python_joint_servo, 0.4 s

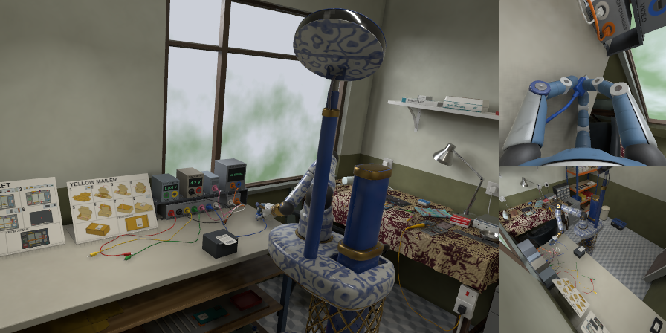R joints 57 69 35 124 -16 -55 22, 583 -141 29, 88 -6 -47, 16 -88 44, 13, tips 0 -17 146, 7 4 142, -15 10 146. Torso joints 527. Base. Camera -876 1141 818, 75 -61 -26, -61 -79 9
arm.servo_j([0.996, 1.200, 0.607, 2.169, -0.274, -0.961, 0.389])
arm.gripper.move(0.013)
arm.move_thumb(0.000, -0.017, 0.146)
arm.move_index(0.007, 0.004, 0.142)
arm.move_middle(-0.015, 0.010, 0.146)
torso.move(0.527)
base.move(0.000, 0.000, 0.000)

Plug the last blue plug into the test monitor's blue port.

arm.servo_j([1.006, 1.140, 0.629, 2.202, -0.246, -0.940, 0.397])
arm.gripper.move(0.000)
arm.move_thumb(0.000, -0.006, 0.141)
arm.move_index(0.004, 0.003, 0.140)
arm.move_middle(-0.004, -0.003, 0.138)
